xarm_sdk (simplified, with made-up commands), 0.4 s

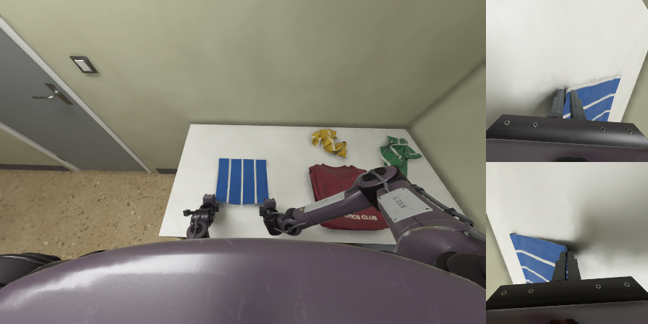R 385 -119 828, 62 0 -79, -79 1 -62, 2. L 405 153 827, 62 -1 -79, 79 -1 62, 10. Base. Head 0 57. Camera 124 0 1636, 54 0 -84, 0 -100 0
right.set_servo_cartesian([385.4, -118.8, 827.8, -141.8, 0.5, -90.5])
right.set_gripper_position(14)
left.set_servo_cartesian([405.3, 153.3, 827.2, 142.0, 0.0, 89.4])
left.set_gripper_position(81)
base.move(0.0, 0.0, 0.0)
head.move(0.1, 57.4)

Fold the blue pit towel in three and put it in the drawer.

right.set_servo_cartesian([378.1, -118.7, 837.3, -141.9, 0.4, -90.5])
right.set_gripper_position(235)
left.set_servo_cartesian([397.7, 152.6, 836.5, 141.9, 0.0, 89.3])
left.set_gripper_position(216)
base.move(-0.1, 0.0, 0.0)
